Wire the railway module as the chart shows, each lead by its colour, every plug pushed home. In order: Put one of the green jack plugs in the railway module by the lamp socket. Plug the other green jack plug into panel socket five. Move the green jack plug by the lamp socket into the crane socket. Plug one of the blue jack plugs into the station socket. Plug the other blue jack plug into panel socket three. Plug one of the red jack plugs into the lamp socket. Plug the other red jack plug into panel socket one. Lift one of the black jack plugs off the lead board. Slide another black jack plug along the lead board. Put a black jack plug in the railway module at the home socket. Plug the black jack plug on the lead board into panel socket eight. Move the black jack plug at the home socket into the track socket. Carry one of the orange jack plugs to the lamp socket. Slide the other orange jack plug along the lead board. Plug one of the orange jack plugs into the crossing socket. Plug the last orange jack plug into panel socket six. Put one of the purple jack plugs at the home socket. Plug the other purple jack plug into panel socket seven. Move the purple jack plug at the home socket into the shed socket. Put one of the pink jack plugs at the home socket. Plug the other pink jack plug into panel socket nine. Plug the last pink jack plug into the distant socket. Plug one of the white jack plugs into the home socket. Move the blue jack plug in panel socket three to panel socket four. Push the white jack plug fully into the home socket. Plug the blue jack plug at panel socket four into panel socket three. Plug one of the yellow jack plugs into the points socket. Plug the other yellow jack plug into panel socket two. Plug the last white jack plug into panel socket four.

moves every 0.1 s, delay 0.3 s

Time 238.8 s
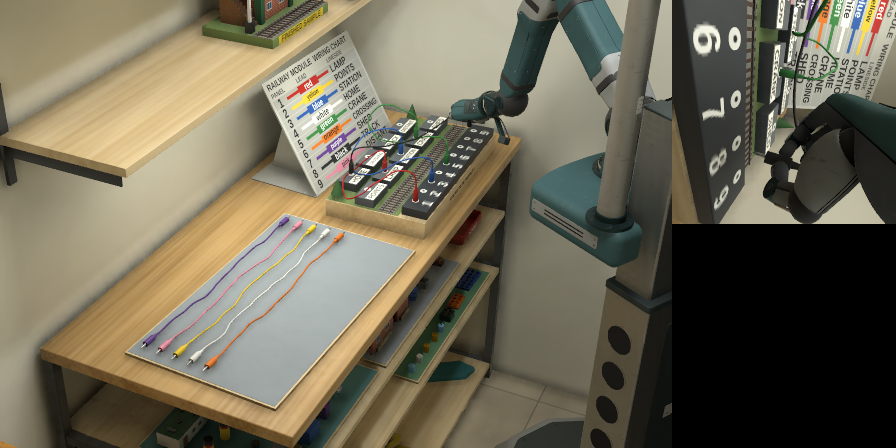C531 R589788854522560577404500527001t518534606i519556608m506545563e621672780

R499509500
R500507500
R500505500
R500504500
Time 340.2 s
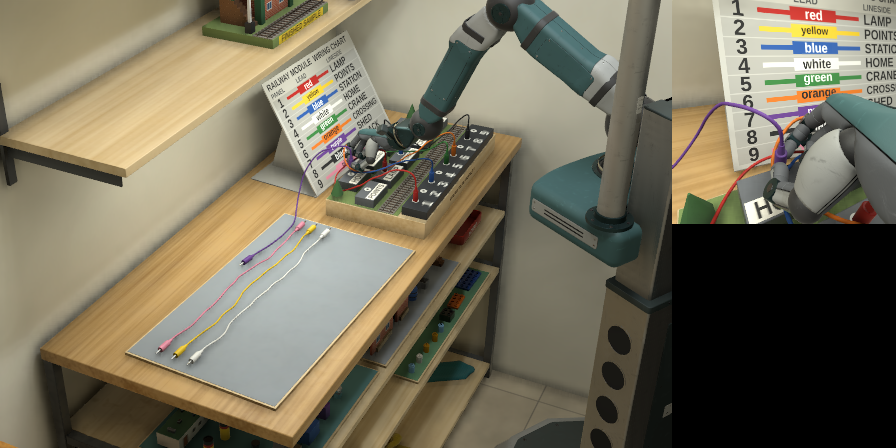C531 R513795805442580486466492594001t518534607i519556608m507544565e592681762

R500503500
R500502500
hold
hold
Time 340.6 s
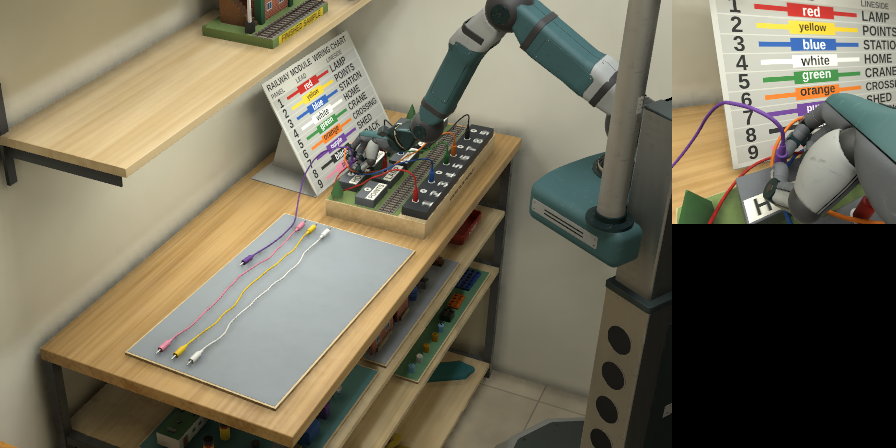C531 R513797805441580486467492594001t518534606i519556608m507544565e591682763

R499501500t501505498i501495498m500501499
R498501499t501506497i501494497
R499502499t501507497m500501498
R500503500i501493497
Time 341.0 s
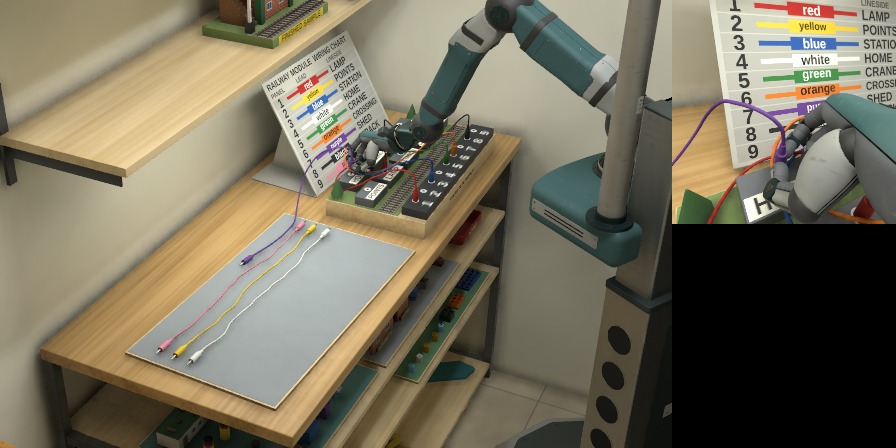C531 R513797805441580486467492594001t518534606i519556608m507544565e591682763

R500503500t500508496i501493496
hold
hold
R500503500t501513494i502488494m500500501
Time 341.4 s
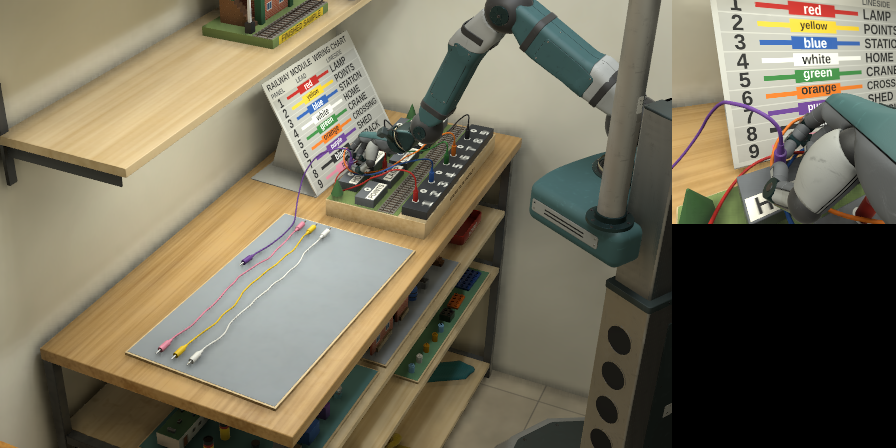C531 R513797805441580486466492594002t518534606i519556608m507545563e591683763

R500505500t502519489i504483489
R500507500t502520488i502482488
R500509500m500500499
R500509500i503482487
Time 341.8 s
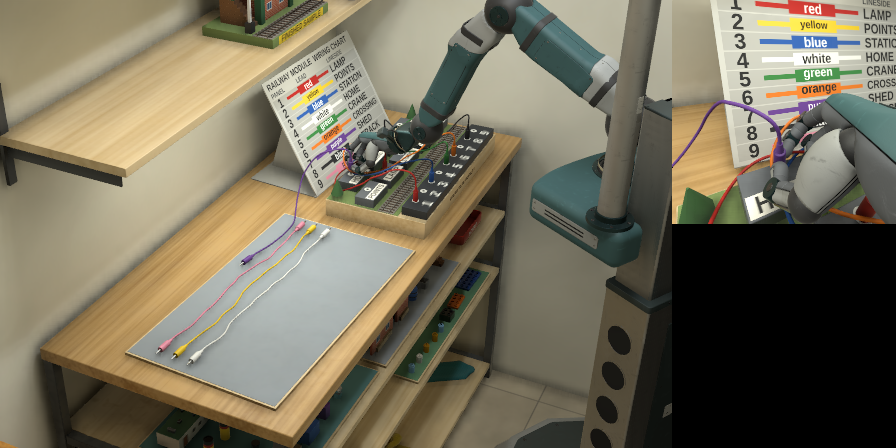C531 R513798805441580486466492594001t518534606i522556608m507545564e591683763

hold
R500506499
R500504499
R500503499
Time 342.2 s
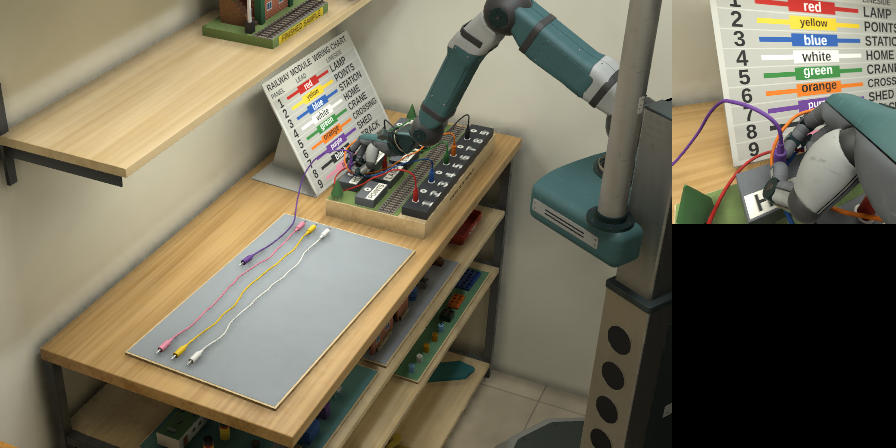C531 R513798805441579486467492594002t518534606i519556608m507545563e590684763

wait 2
Rt502519489i504484489m500500501
R500502500t501510496i502493495m500499505
R500501500t500499500i500504499m500499506
R501499500t500495500i499509500m499498508
R504494501500501500500t499493500i498509500m499499507
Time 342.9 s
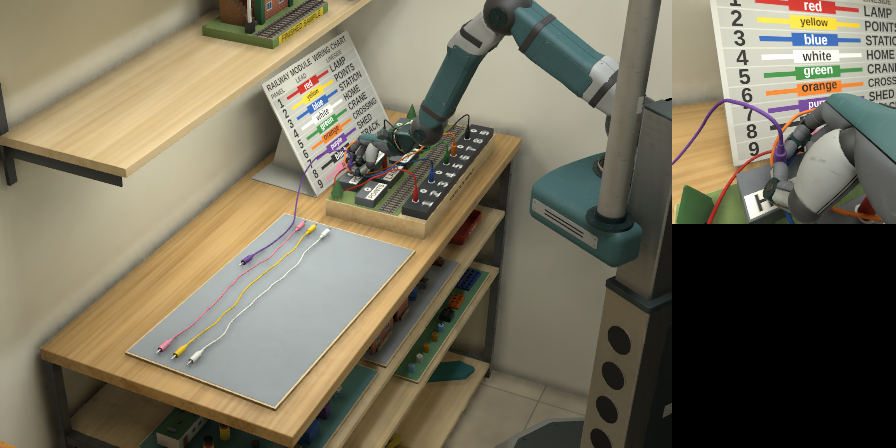C531 R513798805441580486466492594001t518534607i519556608m507545564e590684763

R509488503t499494501
R512482505500502500500t499498500i499502500
R515478506500503500500
R519470507500503500500i500499500
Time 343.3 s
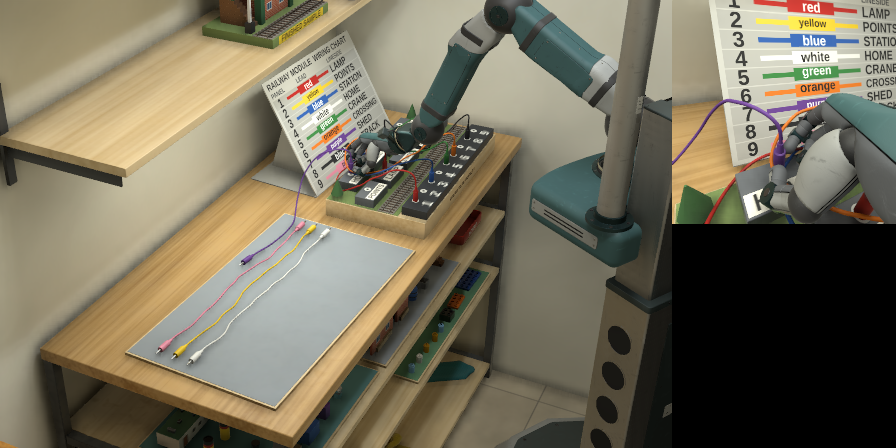C531 R514796805441580486467492594011t517529607i518566607m506543573e592681763

R522462507500504500500
R518454503
R509452495500500498500
R489458480500494497500
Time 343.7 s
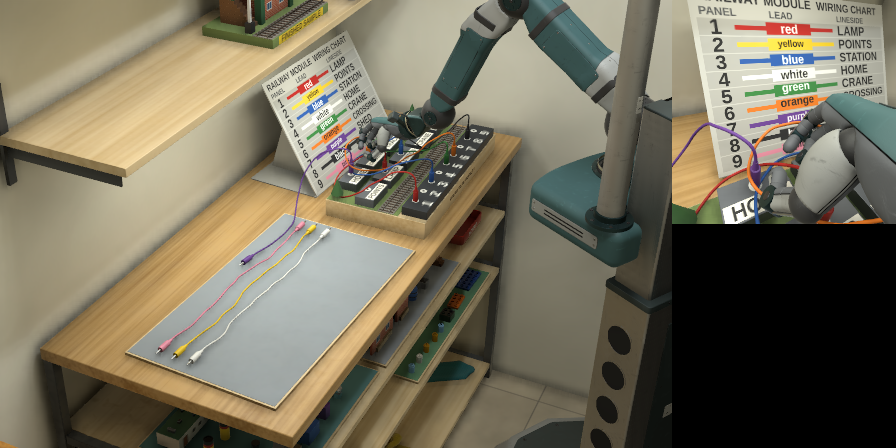C531 R522784808440579489471492595011t517529606i517565608m506543574e600671761

R470468466500490496500
R458481458501487495500
R454492454501486495500
R453502452501486495500
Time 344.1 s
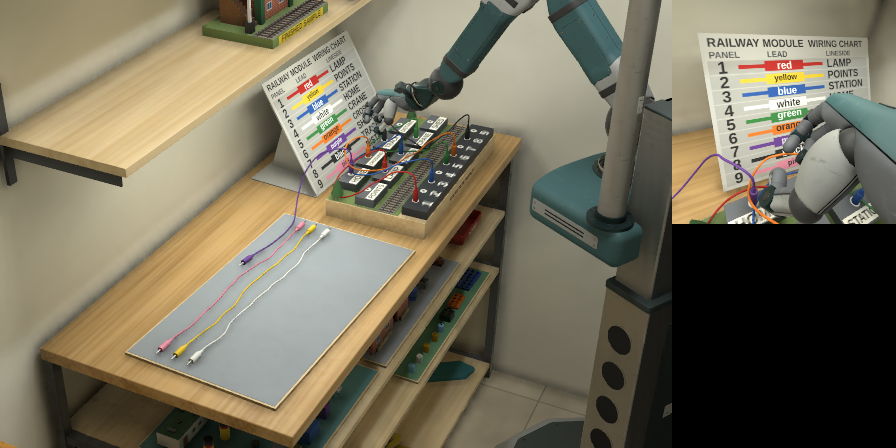C531 R517766799445582484463493593011t517529606i517565608m506543574e607660752

R453508452501486495500
R454513453501487496500
R454516453501487496500
R455518453501487496500
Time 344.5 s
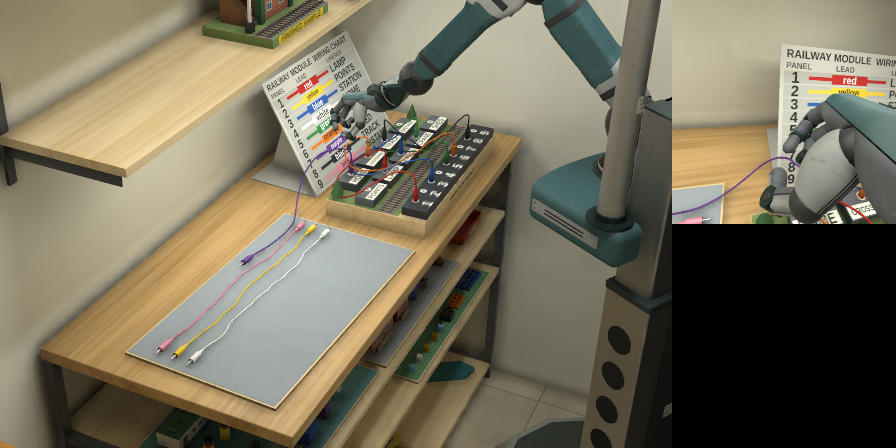C531 R500767782454586476447495584011t517529606i517565608m506543574e600663746

R455520453502488496500
R456520454502488496500
R456521454502489497500
R460525457501490497500
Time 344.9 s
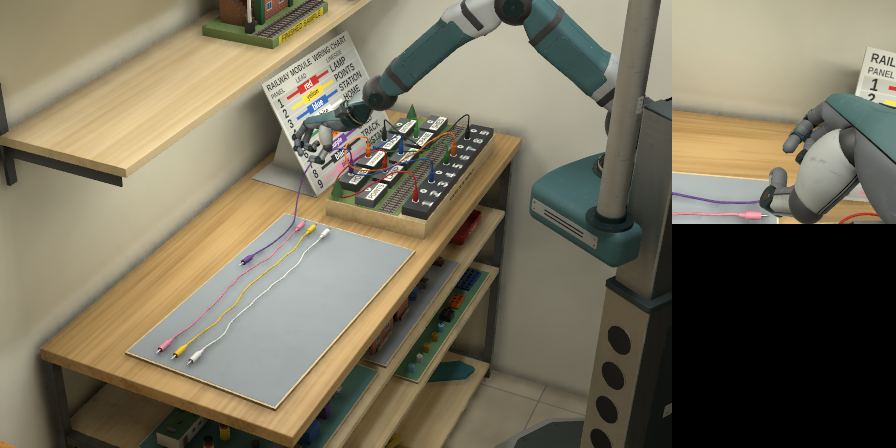C531 R482774763465589470432498573011t517529606i517565608m506543574e588673741

R465531462501491498500
R474537472501494499500
R483540481501496500500
R490542487
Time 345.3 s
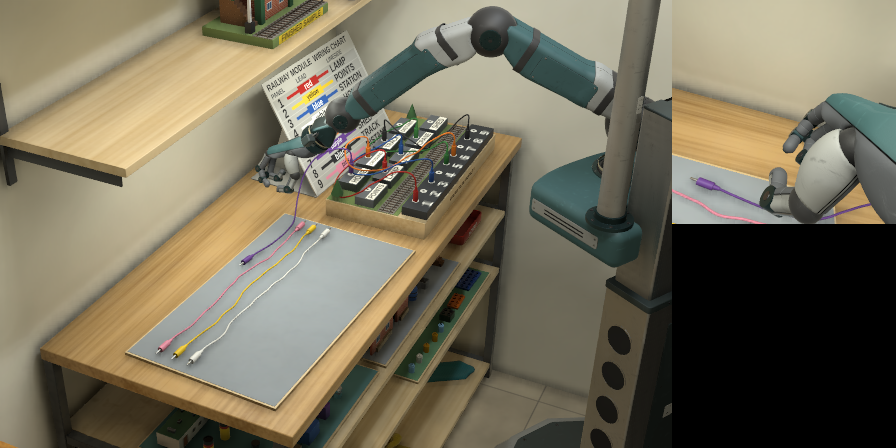C531 R466784746475591468422500562011t517529606i517565608m506543574e576689735

R494541490500499501500
R497527495
R499510498
R500500500
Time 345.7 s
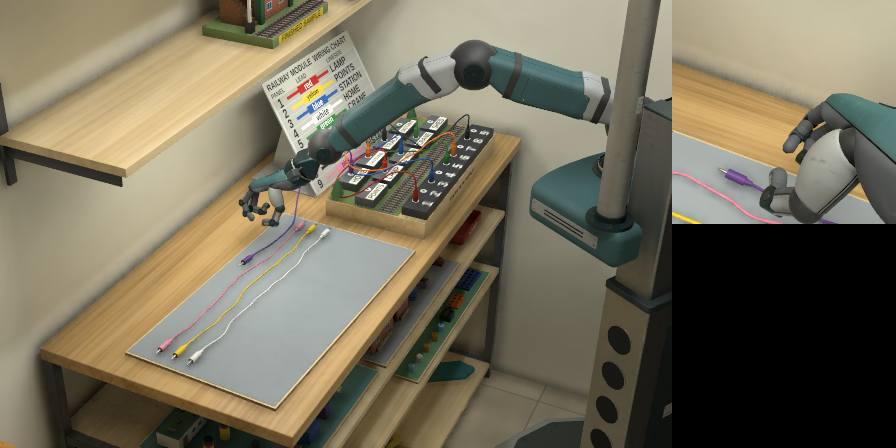C531 R461801739477592467419500559011t517529606i517565608m506543574e570704733

R501500500500500500500
R499502499
R495509492497502502500
R491518485494504505500
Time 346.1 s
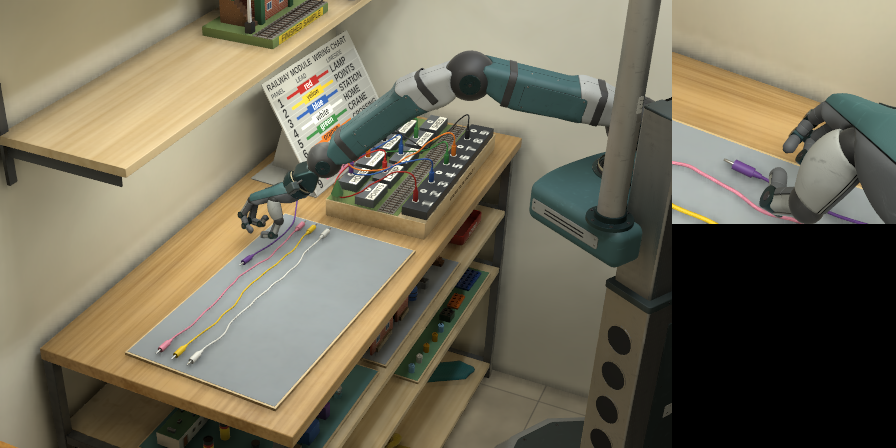C531 R460803739476591467419500559011t517529606i517565608m506543574e569706733

R489522483493505506500
R491522486494504505500
R495519492
R499515497
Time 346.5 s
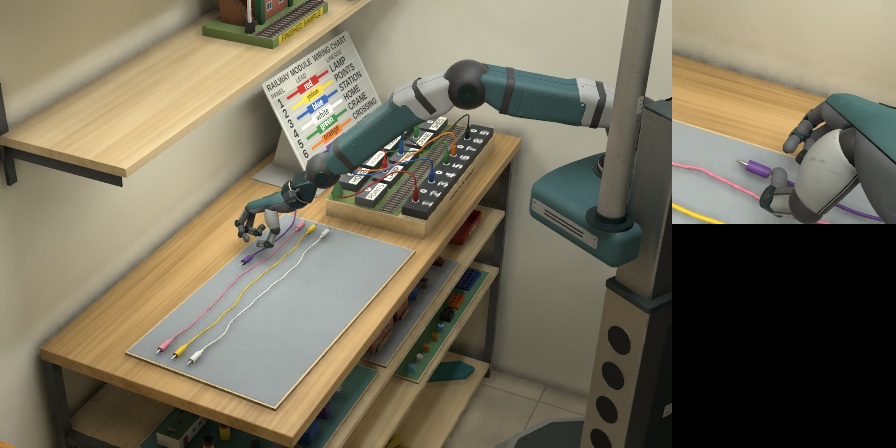C531 R456810733469587462422500563011t517529606i517565608m506543574e568713731

R500508500
hold
Rt501501500
R500501500
